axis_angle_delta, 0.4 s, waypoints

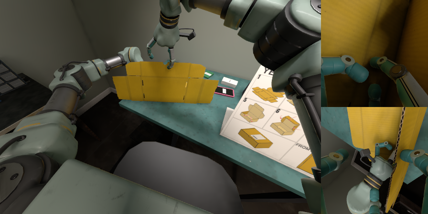R 571 156 224, 35 19 -92, -91 29 -29, 90, tips 0 -53 146, 45 27 146, -46 26 147. L 552 184 16, -15 -60 -78, -32 -72 62, 9, tips 0 0 147, 16 -9 108, -17 -9 108. Base. Head 17 49. Camera 99 26 442, 63 19 -75, 30 -96 0

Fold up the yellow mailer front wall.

right position: -1.1 -0.3 0.0; rotation: 0.29 -0.95 -0.09 0.5; gripper: 8.9; thumb: 0.0 0.0 0.0; index: -0.1 -0.2 0.0; middle: 0.1 0.0 0.0
left position: -0.1 -0.2 -0.9; rotation: 0.99 0.07 0.11 0.7; gripper: 0.9; thumb: 0.0 0.0 0.0; index: 0.0 0.0 0.0; middle: 0.0 0.0 0.0
base: 0.0 0.0 0.0
